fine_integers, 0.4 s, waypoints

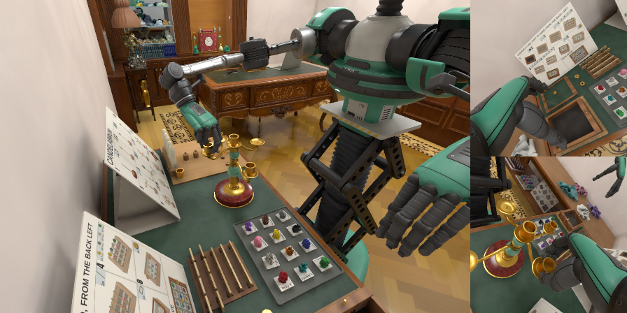R 555 -58 222, -1 -1 -100, -51 86 0, 26, tips 15 27 124, 24 67 125, 6 68 125, -10 43 56, -22 42 51. L 395 429 315, 0 1 -100, -100 0 0, 96, tips 15 12 123, 21 -106 124, 4 -106 125, -13 -107 122, -28 -104 102. Base. Camera 734 544 579, -34 -77 -53, -91 41 0
55464,-5819,22209,8251,-30209,56,2554,1483,2700,12400,2379,6683,12507,570,6825,12532,-971,4267,5600,-2205,4209,5090,39472,42942,31471,-22164,22202,108,9600,1505,1203,12307,2109,-10567,12423,398,-10620,12530,-1253,-10690,12154,-2813,-10437,10222,0,0,0

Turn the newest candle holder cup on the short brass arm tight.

55605,-6093,22372,6249,-30681,48,2290,1482,3017,12383,2381,6597,12510,570,6625,12532,-971,4067,6500,-2105,3909,5890,39471,42967,31461,-22165,22202,105,9600,1504,1203,12307,2109,-10567,12423,398,-10620,12530,-1253,-10690,12154,-2814,-10437,10222,4,2,1
